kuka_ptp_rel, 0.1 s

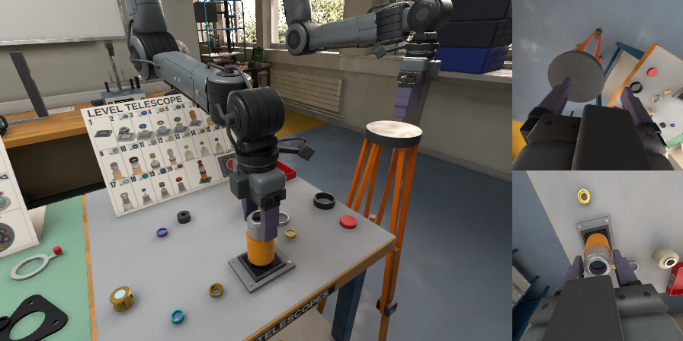R joints -5 -1 6 89 9 -85 92, 397 -293 955, 0 0 -100, -96 29 0, 56. L joints 10 -2 -8 92 0 -102 8, 487 184 1078, 0 0 -100, 0 -100 0, 94. Torso joints 725. Base. Camera 654 -563 1272, -61 63 -48, 74 68 -4

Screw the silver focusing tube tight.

R: PTP_REL {A1 -0.01, A2 0.63, A3 0.30, A4 -0.06, A5 -4.98, A6 0.01, A7 -6.54}
